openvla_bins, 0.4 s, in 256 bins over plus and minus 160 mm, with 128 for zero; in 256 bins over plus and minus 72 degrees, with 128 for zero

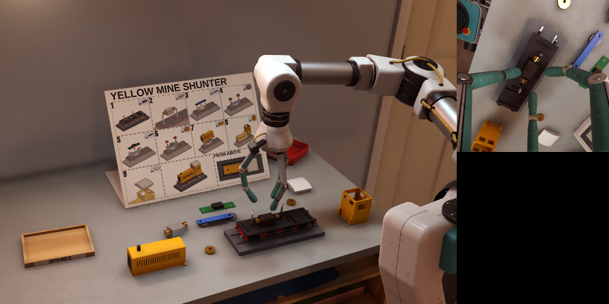R 91 111 1404, -6 87 49, -41 -47 79, 44, tips 0 -29 199, 25 14 200, -24 14 200. Camera 878, 5 -87 -48

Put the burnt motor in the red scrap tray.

126 155 143 128 128 128 64 128 128 128 128 128 128 128 128 128
